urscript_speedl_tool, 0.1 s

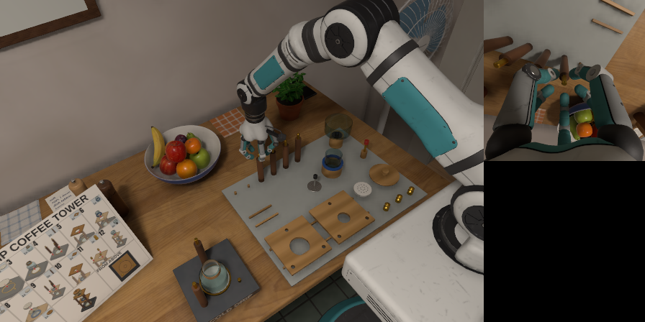R -27 792 771, 0 100 0, -100 0 8, 38, tips 0 -27 147, 25 -8 147, 16 22 146, -16 22 146, -26 -8 147. Base. Camera 949, -8 73 68, 99 10 0

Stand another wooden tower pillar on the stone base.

speedl(in_tool([0.003, 0.000, 0.110, 0.00, 0.00, 0.00]), a=5)
rq_move(194)
set_thumb([0.000, 0.000, 0.000])
set_index([0.000, 0.000, 0.000])
set_middle([0.000, 0.000, 0.000])
set_ring([0.000, 0.000, 0.000])
set_little([0.000, 0.000, 0.000])
set_base([0.000, 0.000, 0.00])
